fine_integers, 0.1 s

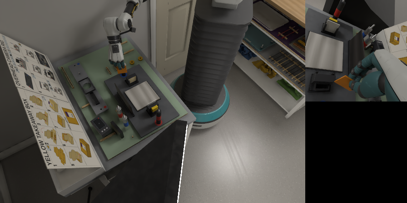R 450 -497 980, -2 0 -100, 94 35 -2, 0, tips 15 40 124, 24 52 125, 7 52 125, -10 42 56, -22 42 51. Base. Camera 1217 -140 1948, -51 -12 -85, -22 98 -1
44993,-49699,98048,-17790,-25668,159,0,1528,3964,12411,2372,5221,12549,711,5246,12532,-990,4219,5627,-2164,4155,5125,0,0,0

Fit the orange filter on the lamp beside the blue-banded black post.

44906,-47531,97784,-15497,-27151,-235,0,1746,5901,11626,2089,4116,12132,547,4297,12006,-1001,4240,5598,-2126,4155,5123,7,-1,0
